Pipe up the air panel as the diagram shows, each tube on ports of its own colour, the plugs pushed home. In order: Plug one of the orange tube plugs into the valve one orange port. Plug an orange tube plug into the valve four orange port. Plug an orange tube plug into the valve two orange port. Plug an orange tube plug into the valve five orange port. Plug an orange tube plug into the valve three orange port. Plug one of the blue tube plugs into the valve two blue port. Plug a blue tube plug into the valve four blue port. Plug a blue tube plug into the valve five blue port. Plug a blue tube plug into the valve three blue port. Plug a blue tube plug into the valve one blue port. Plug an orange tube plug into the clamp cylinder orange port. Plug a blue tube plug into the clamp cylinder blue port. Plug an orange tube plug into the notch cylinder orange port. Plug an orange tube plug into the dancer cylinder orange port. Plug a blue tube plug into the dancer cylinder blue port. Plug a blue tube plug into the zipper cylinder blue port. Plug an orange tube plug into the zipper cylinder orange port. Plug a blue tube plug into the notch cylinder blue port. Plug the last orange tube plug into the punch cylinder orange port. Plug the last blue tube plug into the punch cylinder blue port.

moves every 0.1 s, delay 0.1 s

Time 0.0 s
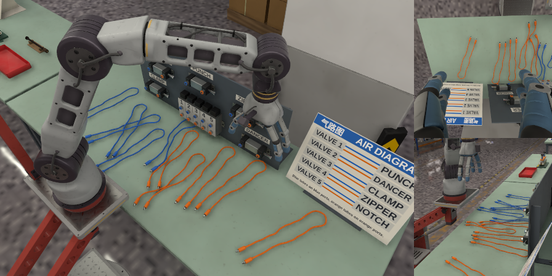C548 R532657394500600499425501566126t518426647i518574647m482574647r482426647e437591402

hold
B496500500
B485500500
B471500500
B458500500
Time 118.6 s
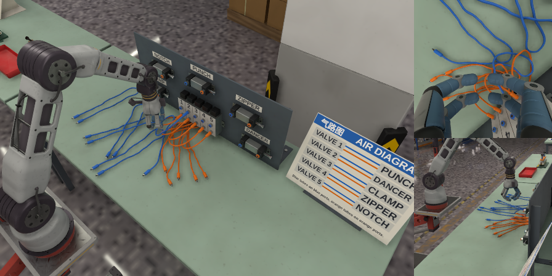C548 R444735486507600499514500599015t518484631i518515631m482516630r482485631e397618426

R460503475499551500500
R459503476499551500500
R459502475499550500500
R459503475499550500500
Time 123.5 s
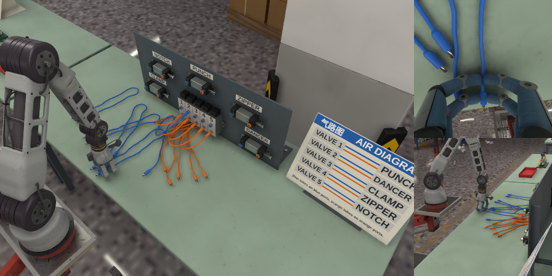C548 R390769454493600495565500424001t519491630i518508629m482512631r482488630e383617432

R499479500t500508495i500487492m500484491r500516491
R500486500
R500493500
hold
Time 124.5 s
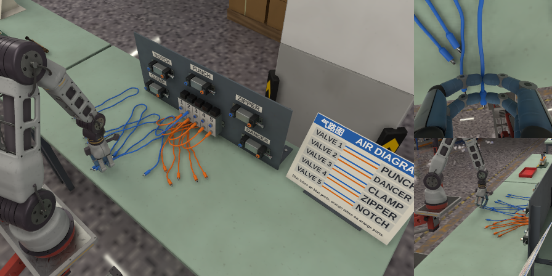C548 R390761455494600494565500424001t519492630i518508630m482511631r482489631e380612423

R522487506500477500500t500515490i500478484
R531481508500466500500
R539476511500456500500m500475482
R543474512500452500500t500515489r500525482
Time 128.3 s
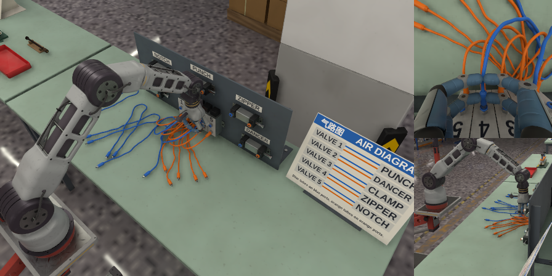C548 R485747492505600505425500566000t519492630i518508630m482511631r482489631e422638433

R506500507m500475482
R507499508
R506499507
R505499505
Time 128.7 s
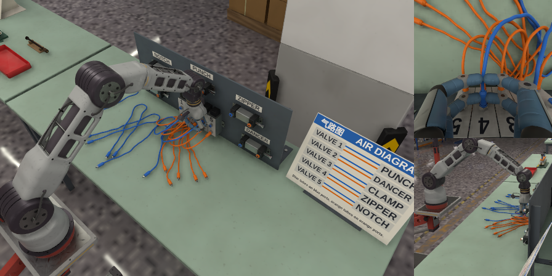C548 R487747494504600505425500566000t519492630i518508630m482511631r482489631e423641434

hold
hold
R502499502
R499499500
R499499499
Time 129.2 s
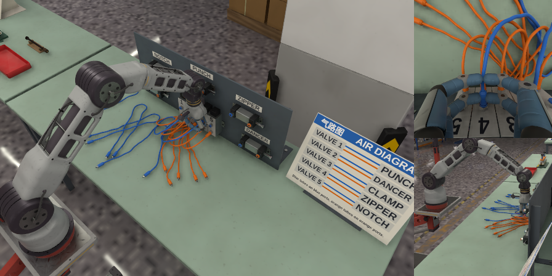C548 R487747494505600505425500566000t519492630i518508630m482511631r482489631e423640434

R499499499
hold
R499500499
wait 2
Rt500513490i500479485m500477484r500523484
Rt500505495i500489493m500487492r500513492
Rt500496499i500502499m500500498r500501498
R500500499t500492501i500507501m500504500r500496500
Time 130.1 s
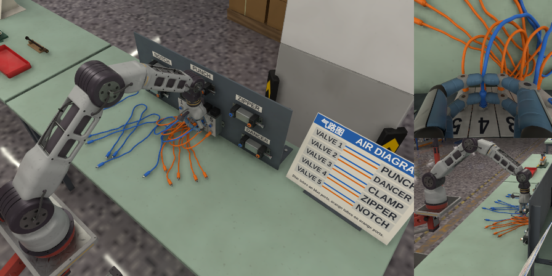C548 R487747494505600505425500566000t519492630i518508630m482511631r482489631e422640434

R500500500t499492501i500508501m500505500r500496500
Rt499495501i500507501m500504500r500495500
Rt500499500i500503500r500498500
hold
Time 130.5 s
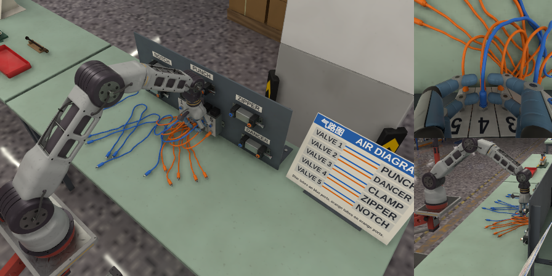C548 R486747493505600505425500566016t518484631i518516631m482516631r482484631e422640434

Ri500499500m500499500
Rm500499500
R500499500
hold
R499496498500501500500
R497493496500502500500
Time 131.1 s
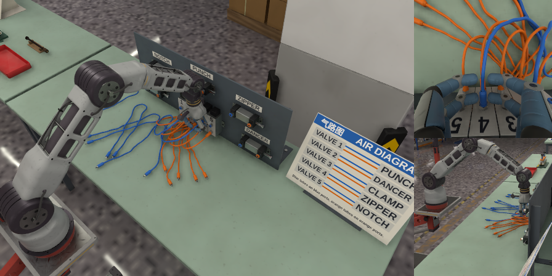C548 R486746493505600505425500567014t519485631i518515631m482515630r482484631e422639433

R492488491500507500500
R486484485500515500500
R479480479500524500500
R472480477500532500500
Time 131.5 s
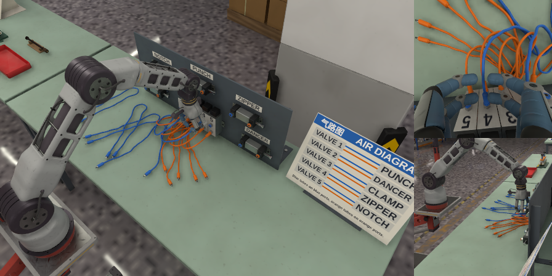C548 R480740487506600504442500581014t519485631i518515631m482515630r482484631e416631428

R462484481499538500500
R453490489499544500500
R447496498499547500500
R444500505499548500500
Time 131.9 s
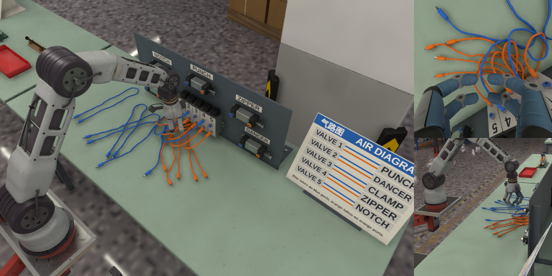C548 R464735482508600500493500600014t519485631i518515631m482515630r482484631e407622424

R442503508500548501500
R442502509500548501500
R442502509499548500500
R441503510499549500500
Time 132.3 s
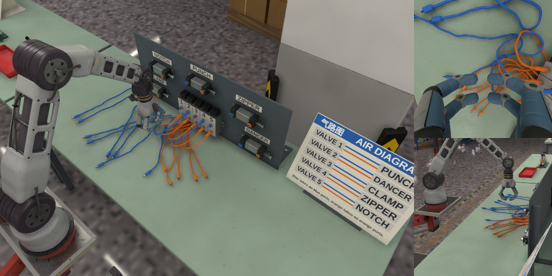C548 R435736486506600494567500574014t519485631i518515631m482515630r482484631e392616426

R440503509500550500500
R438502509500551500500
R437502510500553501500
R437503510500553501500
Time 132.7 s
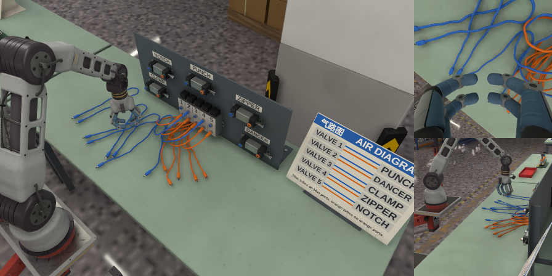C548 R411737490502600492599499516014t519485631i518515631m482515630r482484631e384615427

R437503509499553501500
R438502509500552501500
R441503509500550500500
R450502508500542500500
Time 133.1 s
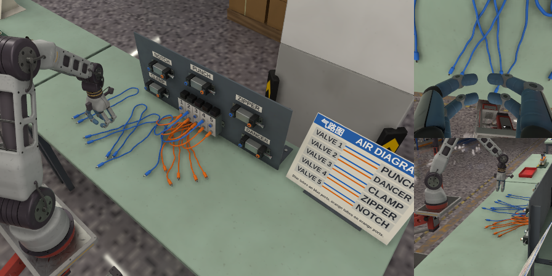C548 R384738494495600494581500441014t519485631i518515631m482515630r482484631e373614429

R461502506500533501500
R476501503500520501500
R489501502500509501500
R497500501500504501500
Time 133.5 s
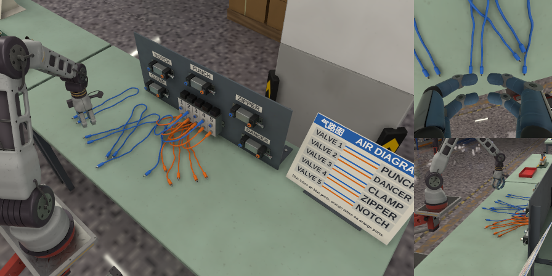C548 R369739497493600496550500414014t519485631i518515631m482515630r482484631e367613429

hold
hold
R500503500
R500509500501500500500
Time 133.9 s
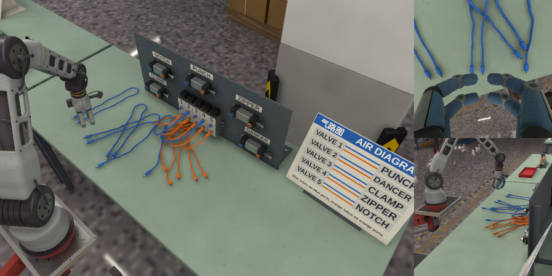C548 R369739497492600496548500412014t519485631i518515631m482515630r482484631e366613429

R500524500503501500500
R499538501504502500500
R499548502504502501500
R499549502504502501500
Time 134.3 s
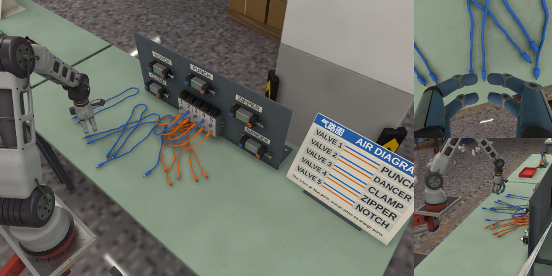C548 R368754498492600501546505412014t519485631i518515631m482515630r482484631e367619438

R500541500
R500531500
R500521500501500500500
R500513500
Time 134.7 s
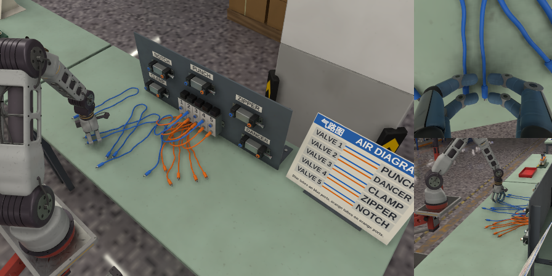C548 R368769498491600503545507411014t519485631i518515631m482515630r482484631e368626447

R500506500
R500503500
hold
Rr500500501
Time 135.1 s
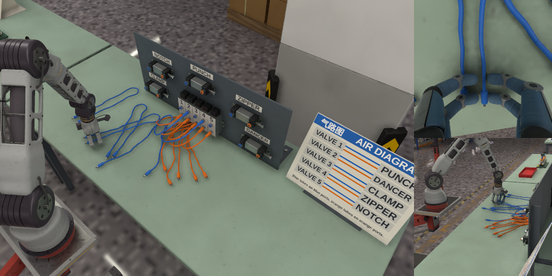C548 R368770498491600504545508411014t519485631i518515631m482515630r482485630e369627448

hold
hold
Rt500503500i500496500m500497500r500503500
Rt500505500m500495500r500505500
Rt499500500i500499500m500499500r500501500
